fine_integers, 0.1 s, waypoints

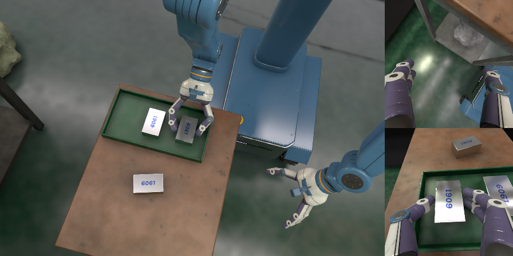R 457 -272 33, 75 0 -67, -1 -100 0, 53, tips 0 -36 145, 12 35 147, -12 35 147. L 583 26 25, 18 -38 -91, -86 -51 4, 126, tips 0 75 145, 12 -74 147, -12 -74 147. Camera 805 -241 864, -39 -2 -92, -24 97 8
45668,-27210,3309,28668,-114,12835,5315,0,-3552,14499,1151,3471,14684,-1152,3475,14684,58269,2562,2522,24776,-14031,5175,12610,0,7514,14545,1152,-7403,14656,-1151,-7403,14656

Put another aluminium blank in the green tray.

46142,-27351,5849,28673,-127,12854,6584,0,-4152,14599,1152,4071,14684,-1151,4075,14684,58336,2548,2555,24766,-14041,5167,12610,0,7513,14545,1151,-7405,14655,-1152,-7404,14655
